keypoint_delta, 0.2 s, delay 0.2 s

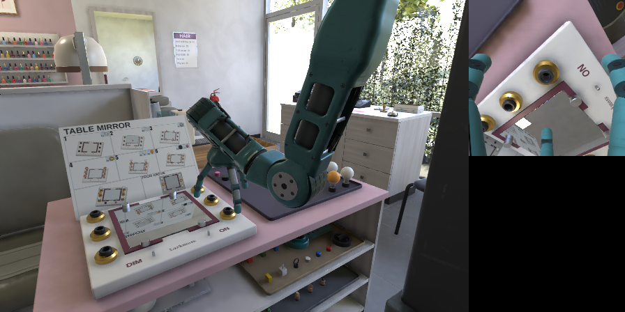R -29 328 677, 0 100 0, -63 0 -78, 148, tips 0 -84 152, 73 42 153, -73 42 153. Base. Camera 427, -1 30 95, 100 2 0

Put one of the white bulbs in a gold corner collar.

R538499521486499482516499520t500516499i487493499m513493499 B500500500
